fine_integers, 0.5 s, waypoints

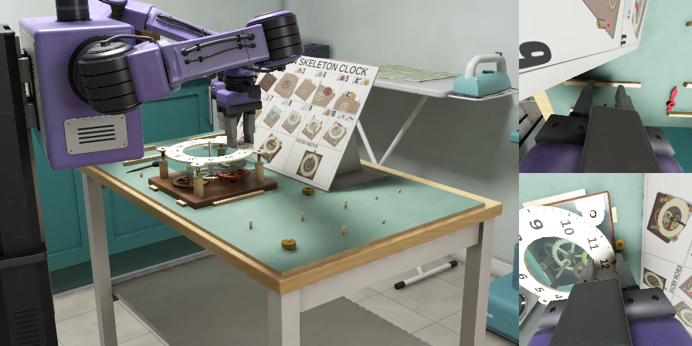R 414 83 105, 0 1 -100, 98 21 0, 37. L 507 390 73, 0 0 -100, -100 -6 0, 41. Base. Camera -139 -1334 501, 37 88 -30, 92 -40 -2
41443,8310,10539,-19698,-24396,-73,3735,50743,38973,7321,-22838,21546,-58,4092,0,0,0

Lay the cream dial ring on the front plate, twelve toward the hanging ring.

41365,8306,9649,-19665,-24383,-141,2748,50736,38955,7333,-22837,21544,-56,4092,-14,0,1
